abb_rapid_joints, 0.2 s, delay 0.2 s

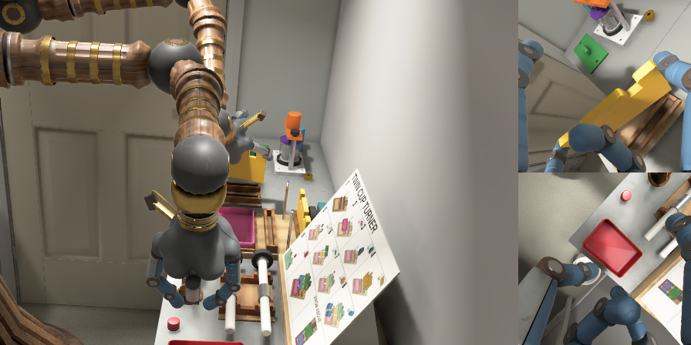R joints -11 91 92 97 -90 -100 -86, 603 -544 203, 0 21 -98, 100 -1 0, 30, tips 0 -25 179, 109 0 179, 0 25 179, 26 0 113. L joints 10 105 -128 100 -100 102 71, 678 192 154, 22 79 -57, 96 -27 0, 168, tips 0 93 181, 110 0 179, -1 -94 183, 26 0 114. Torso joints 360. Base. Camera 627 -1335 826, 7 90 -43, 100 -3 9
T_ROB_R: MoveAbsJ [-11.4,91.5,91.9,97.4,-90.2,-99.9,-85.6], vmax, fine, tool0;
T_ROB_R: g_MoveTo 30.0;
T_ROB_R: Set_thumb [0.0,-24.7,179.1];
T_ROB_R: Set_index [109.4,0.0,179.0];
T_ROB_R: Set_middle [0.0,24.8,179.0];
T_ROB_R: Set_ring [25.7,0.0,113.3];
T_ROB_L: MoveAbsJ [9.9,104.6,-128.3,99.9,-99.9,102.1,71.0], vmax, fine, tool0;
T_ROB_L: g_MoveTo 168.0;
T_ROB_L: Set_thumb [0.0,93.4,180.8];
T_ROB_L: Set_index [110.0,0.0,179.0];
T_ROB_L: Set_middle [-1.1,-94.1,182.8];
T_ROB_L: Set_ring [25.8,0.0,113.7];
Set_torso [360.1];
Set_base [0.0,0.0,0.0];

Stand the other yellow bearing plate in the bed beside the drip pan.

T_ROB_R: g_MoveTo 29.7;
T_ROB_R: Set_thumb [0.0,-24.4,179.1];
T_ROB_R: Set_middle [0.0,25.2,179.3];
T_ROB_R: Set_ring [25.6,0.0,113.1];
T_ROB_L: MoveAbsJ [7.4,106.7,-129.2,104.8,-108.5,97.6,64.5], vmax, fine, tool0;
T_ROB_L: g_MoveTo 152.8;
T_ROB_L: Set_thumb [0.0,80.1,182.8];
T_ROB_L: Set_index [109.7,0.0,179.2];
T_ROB_L: Set_middle [0.0,-73.2,185.3];
T_ROB_L: Set_ring [25.9,0.0,113.8];
Set_base [0.0,-0.1,0.0];
